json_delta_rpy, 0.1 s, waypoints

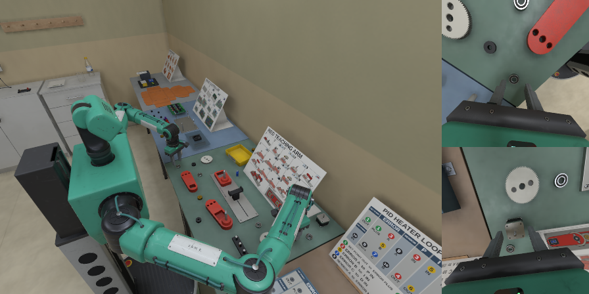R 663 -349 855, -1 -1 -100, 0 100 -1, 55. L 363 339 849, 0 0 -100, -87 -49 0, 41. Base. Camera 183 -775 1713, 32 75 -58, 91 -42 -4

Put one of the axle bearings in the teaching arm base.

{"right": {"position": {"x": 0.0, "y": -0.1, "z": -9.1}, "rotation": {"roll": 0.2, "pitch": -0.1, "yaw": 0.7}}, "left": {"position": {"x": 0.0, "y": -0.3, "z": -0.4}}, "base": {"forward": 0.4, "left": 0.6, "turn_left": 0.0}}
